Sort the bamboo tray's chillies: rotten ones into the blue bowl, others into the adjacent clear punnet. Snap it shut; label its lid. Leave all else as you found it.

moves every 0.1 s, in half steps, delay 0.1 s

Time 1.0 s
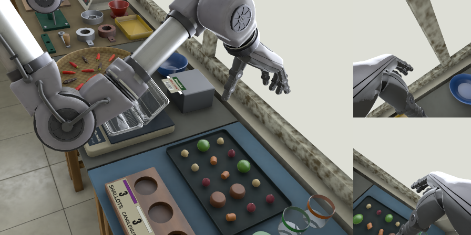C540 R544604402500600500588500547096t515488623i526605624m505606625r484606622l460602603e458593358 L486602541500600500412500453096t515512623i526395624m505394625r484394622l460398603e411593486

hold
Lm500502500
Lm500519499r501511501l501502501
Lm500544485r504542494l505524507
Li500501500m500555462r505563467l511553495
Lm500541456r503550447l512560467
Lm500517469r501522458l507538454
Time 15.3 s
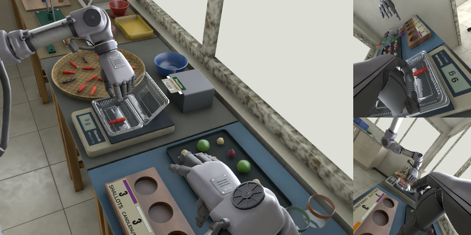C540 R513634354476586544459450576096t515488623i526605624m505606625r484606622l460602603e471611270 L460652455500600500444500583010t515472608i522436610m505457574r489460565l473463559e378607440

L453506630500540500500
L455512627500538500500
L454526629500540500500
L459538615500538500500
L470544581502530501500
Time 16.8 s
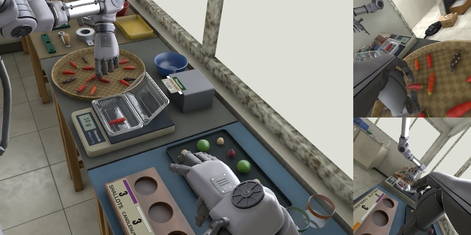C540 R513634354476586544459450576096t515488623i526605624m505606625r484606622l460602603e471611271 L446665495500600500486500599010t515472608i522436610m505457574r489460565l473463559e400598457

L501530491
L500520500t500496500i499504500
Lt500498500i499504500
Lt500498500i499504500
Lt500498500i500500501
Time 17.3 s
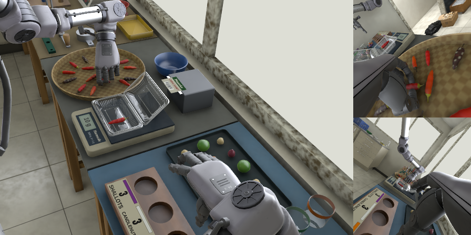C540 R513634354476586544459450576096t515488623i526605624m505606625r484606622l460602603e471611270 L446670493500600500486500599002t515466608i522443609m505457574r489460565l473463559e403599456

L500490500t500500499i500501499
L500478500t501498498i500503498m500500497r500499498l500500498
L500470500r500500497
L500468500t501496499i500504499m500500497r500500497l500500497
L500476500m500500497r500500497
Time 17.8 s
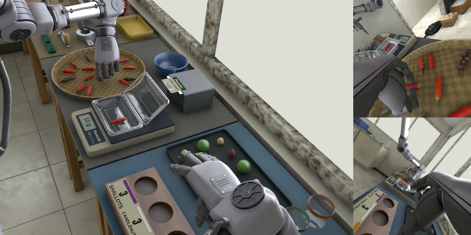C540 R513634354476586544459450576096t515488623i526605624m505606625r484606622l460602603e471611270 L446664493500600500486500599001t516466607i522443609m505457571r489460563l473462557e399598457

Lm500500497r500500497l500500498
Lt500496499i500504498m500500497r500500497l500500498
Lm500500497r500499497l500500498
L501500498m500500497l500499498
L504482491500494500500
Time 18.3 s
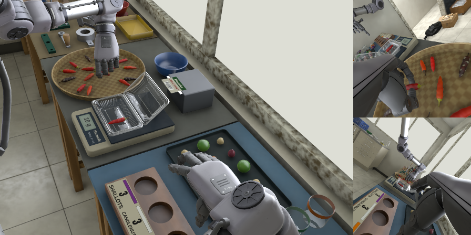C540 R513634354476586544459450576096t515488623i526605624m505606625r484606622l460602603e471611270 L446663493500600500486500599000t515465608i522444609m505457566r488459558l473462554e398598457

L509460477500486500500i500504498m500499498r500499499l500499499
L518452447500476500500
L530460409500464500500
L541476379498460499500l500499499
L545490370497460498500
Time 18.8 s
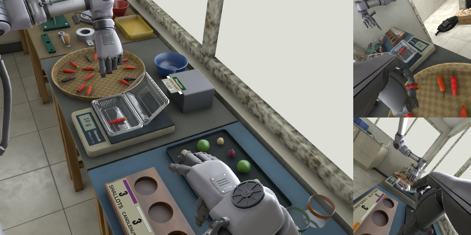C540 R513634354476586544459450576096t515488623i526605624m505606625r484606622l460602603e471611270 L451653479499600501465499594000t515465608i522444609m505456564r488458557l473461553e384598455

L546496371497460498500
L546498368498460499500
L543502376498462499500
L540506384498462499500
L527520419500474500500t500498499i500502499
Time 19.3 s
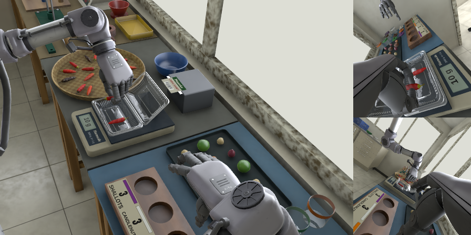C540 R513634354476586544459450576096t515488623i526605624m505606625r484606622l460602603e471611271 L464653441500600500431500573000t515465608i522444609m505456564r488458557l472460552e379613424

L514538463500490500500t500501500i500499500
L505534493
L500514503t500501500i500499500
Lt500501500i500499500
Lt500502500i500498500
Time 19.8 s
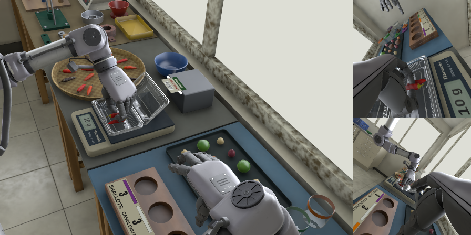C540 R513634354476586544459450576096t515488623i526605624m505606625r484606622l460602603e471611271 L466659436500600500428500570003t515467608i522442610m505456564r488458557l472460552e382616414

Lt500504500i500496500
Li500496500m500501503r500501503l500501502
Lt500502500i500497500m500500506r500501505l500501504
L498488503i500498500m500501507r500501506l500501505
L491464509i500498500m500500506r500501505l500501504
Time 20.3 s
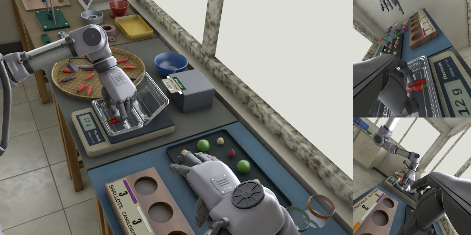C540 R513634354476586544459450576096t515488623i526605624m505606625r484606622l460602603e471611270 L466658437500600500428500570008t515471608i522437610m505457570r489459562l473462556e382616415

L474456530500496500500t501501500m500500504l500501503
L444476563500492500500r500500502
L419496587500490500500r500500501l500500501
L410502598500488500500r500500501l500500501
L411504596498488499500
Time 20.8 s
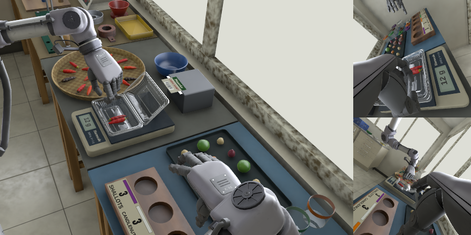C540 R513634354476586544459450576096t515488623i526605624m505606625r484606622l460602603e471611270 L452652451500600500424500565010t516471608i522436610m505457574r489460566l473462559e364603437

L412506595498488499500
L415504594500490500500
L420504590500490500500
L428506586500490500500
L430520586501488498500
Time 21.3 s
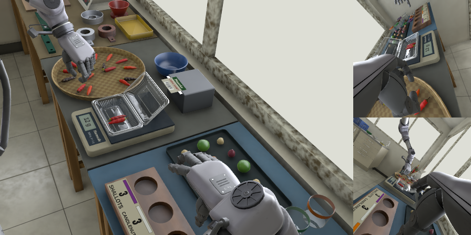C540 R513634354476586544459450576096t515488623i526605624m505606625r484606622l460602603e471611270 L429654476500600500418500557010t516472608i522436610m505457574r489460566l473462559e353555470

L427536583500488500500
L437542566500490500500
L456538545500494500500
L481522521
L494508505
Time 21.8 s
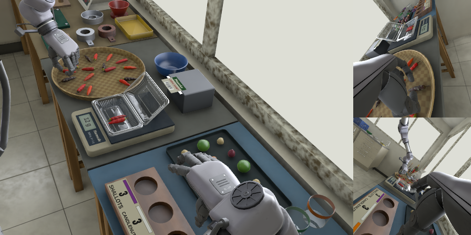C540 R513634354476586544459450576096t515488623i526605624m505606625r484606622l460602603e471611270 L414663493501600500414501550010t516472608i522436610m505457574r489460566l473462559e353558468

hold
L500500500
hold
L504502498
L512514494
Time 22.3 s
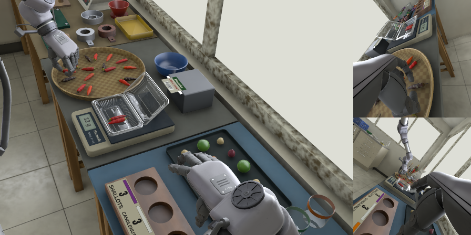C540 R513634354476586544459450576096t515488623i526605624m505606625r484606622l460602603e471611270 L414663493500600500414500550010t516472608i522436610m505457574r489460566l473462559e353559468

L520526489499500502500t500498500i500502500
L517532490t500495500i500505500
L508528496
L500516503i500505500
L499506502t500498500i500505500
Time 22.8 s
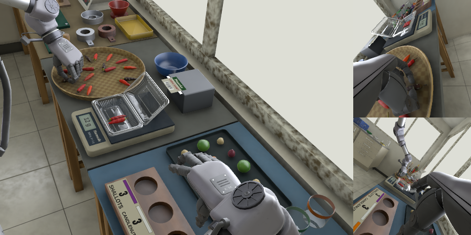C540 R513634354476587544459450576096t515488623i526605624m505606625r484606622l460602603e471611270 L417669492500600499414500550004t516467608i522440610m505457574r489460566l473462559e353571462

Lt500498500i500505500
L500498500t500502500i500501500
L500486500t500499499i500502498r500500499l500500499
L500474500t501497498i500503497m500500497r500500497l500500497
L499468502i500503498
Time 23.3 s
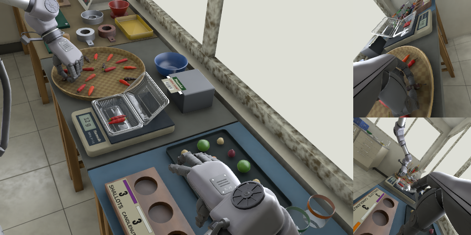C540 R513634354476586544459450576096t515488623i526605624m505606625r484606622l460602603e471611270 L417667492500600500414500550002t516467608i522444609m505457573r489460565l473462558e352567464

L499470502t501495499i500504499m500500497r500500497
L500482500t500496499m500500497r500500497l500500498
Lm500500497l500500498
Lm500500497r500500497l500500498
Lt501496498m500500497l500499498
